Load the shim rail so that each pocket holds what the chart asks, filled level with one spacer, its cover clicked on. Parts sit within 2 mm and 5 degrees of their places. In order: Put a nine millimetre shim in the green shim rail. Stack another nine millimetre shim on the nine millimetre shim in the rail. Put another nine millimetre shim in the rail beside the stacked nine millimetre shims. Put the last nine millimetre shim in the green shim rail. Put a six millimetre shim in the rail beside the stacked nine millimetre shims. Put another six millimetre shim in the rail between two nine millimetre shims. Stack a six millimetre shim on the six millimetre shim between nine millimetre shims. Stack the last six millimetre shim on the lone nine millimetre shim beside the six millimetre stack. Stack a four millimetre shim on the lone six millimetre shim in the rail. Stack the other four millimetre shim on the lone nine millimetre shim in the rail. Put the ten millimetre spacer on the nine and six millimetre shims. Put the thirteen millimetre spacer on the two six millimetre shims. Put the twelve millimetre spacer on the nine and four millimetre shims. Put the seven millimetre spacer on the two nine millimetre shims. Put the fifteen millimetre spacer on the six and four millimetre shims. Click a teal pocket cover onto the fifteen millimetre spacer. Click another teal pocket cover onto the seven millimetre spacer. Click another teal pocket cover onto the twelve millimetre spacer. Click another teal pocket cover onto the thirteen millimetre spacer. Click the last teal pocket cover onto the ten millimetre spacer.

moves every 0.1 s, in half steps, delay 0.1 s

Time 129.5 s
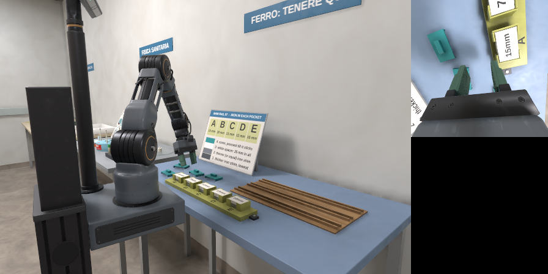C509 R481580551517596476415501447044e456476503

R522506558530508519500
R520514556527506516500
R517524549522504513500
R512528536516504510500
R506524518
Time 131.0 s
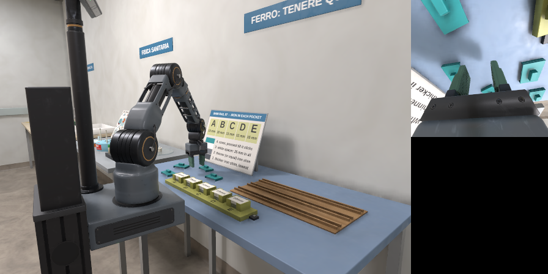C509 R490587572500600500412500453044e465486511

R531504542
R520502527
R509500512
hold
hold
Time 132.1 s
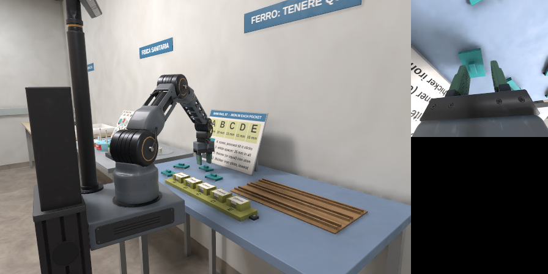C509 R498588583500600500412500453044e469495517

R508500510
hold
hold
hold
hold
R500510500500498500488
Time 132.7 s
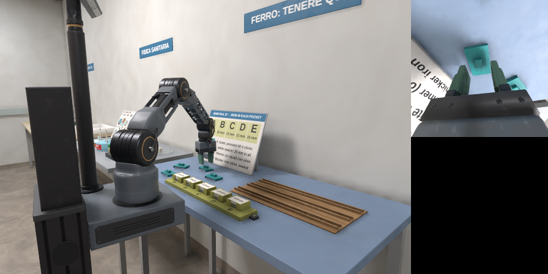C509 R499588585500600500412500453044e470496518

R500518500
R500524500
R500524500
R500518500500500500477
R500510500
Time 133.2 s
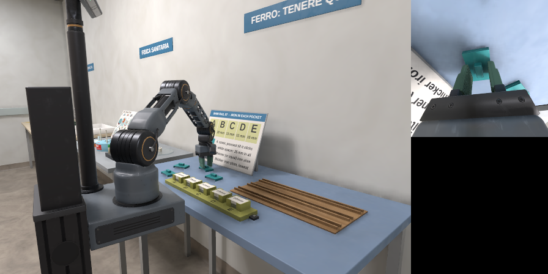C509 R499593585500600500412500452025e470499520

R500504500
R500502500
R500500500500500498486
R500500500
R500500500500500500500
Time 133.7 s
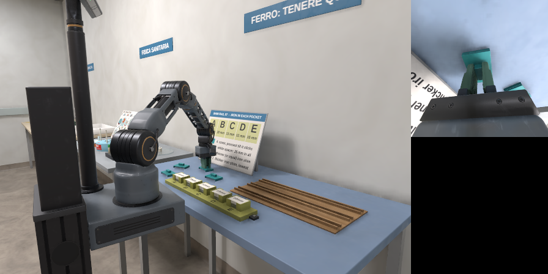C509 R499594585501600500412501452013e470499520

hold
hold
hold
R500484500
R498464498
R490440479
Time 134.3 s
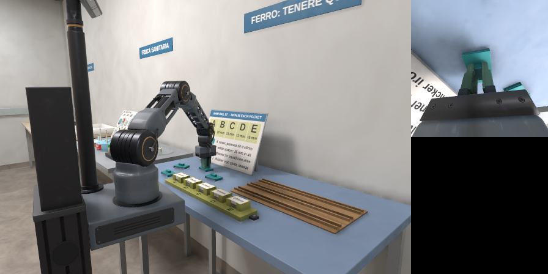C509 R499592585500600500412500452013e470497519

R479430458502496500500
R466444433503494503500
R456468414502492502500
R452488405502492502500
R449496402503490503500
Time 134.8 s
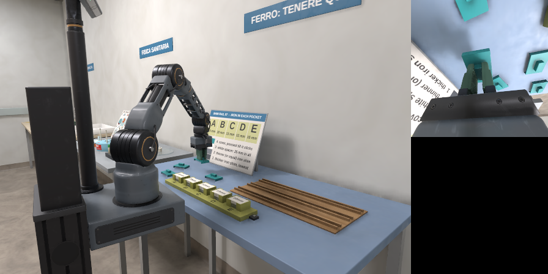C509 R491579569499600502415501448013e463479504

R449498400503490505500
R450500403503490505500
R452500405502490502500
R455502410502492502500
R462504426502494502500
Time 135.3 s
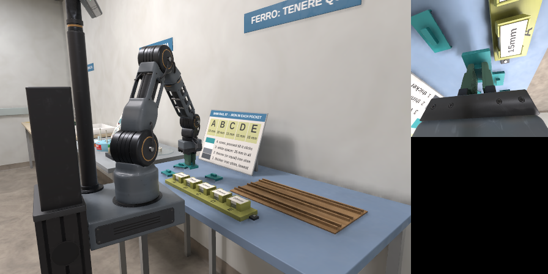C509 R478579544497600506419501441013e455468486

R472506442
R482508463
R488508479
hold
hold
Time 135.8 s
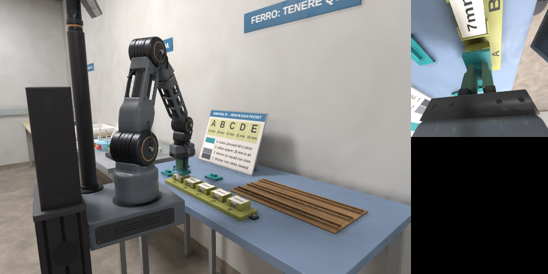C509 R472581532495600506421500439013e453466481

hold
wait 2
R500506500
R500510500
R500512500
R500510500
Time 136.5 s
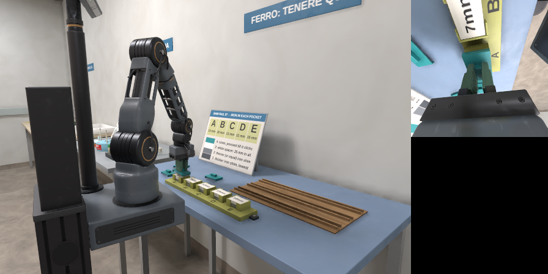C509 R472582532495600506421500439013e454466482

R500508502
R497506505498500498500
R497506505495500495500
R498506502493500494500
R500508502493500494500
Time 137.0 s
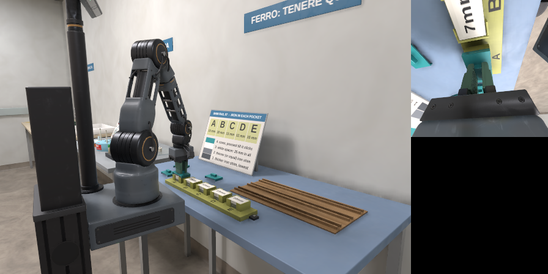C509 R472584533498600503421500439013e454467485

R500510502495500497500
R500516500
R500522500
R500524500
hold
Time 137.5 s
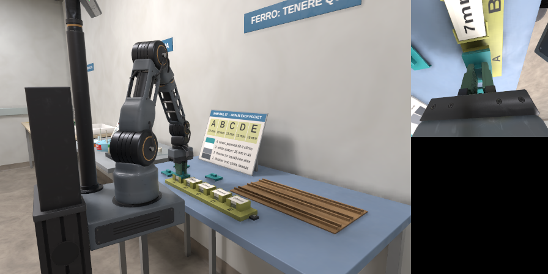C509 R472586533500600500421500439013e454468487

hold
R500512500
R500504500
R502500500
R502498500
R502496500
hold
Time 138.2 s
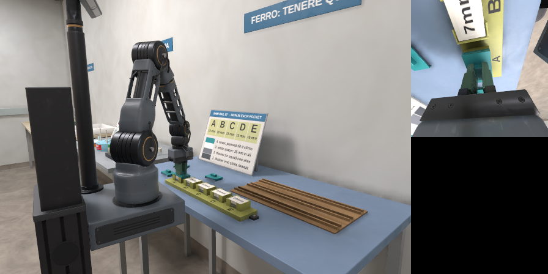C509 R472586533500600500421500439013e454468486

hold
R500496500500500500511
hold
hold
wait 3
R500494500
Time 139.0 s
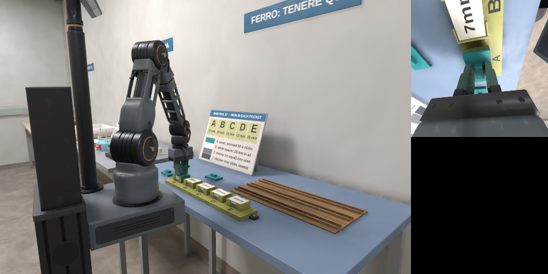C509 R472585533500600500421500439024e454467486

R500482500
R495476511500500500520
R485476529
R471484553498502500500
R459490573500504500500
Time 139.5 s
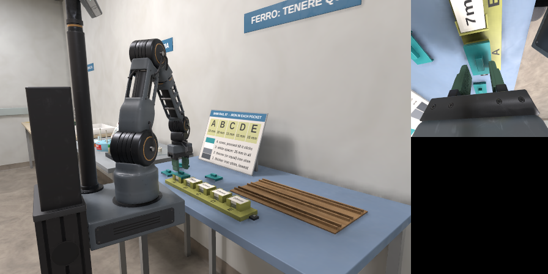C509 R470580537500600500421500439044e452467486

R452496585500506500500
R451500589500506500500
R454508586502506500500
R458516577
R467526562502504502500
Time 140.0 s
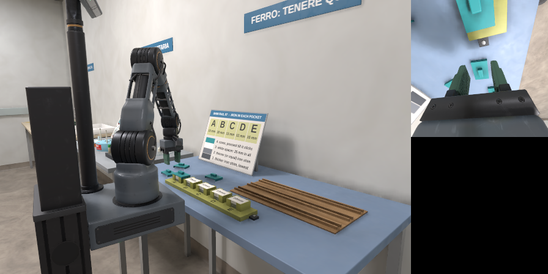C509 R458580559501600500418501443044e448473500

R478534544
R488534526
R493526511
R498514502
R500506500
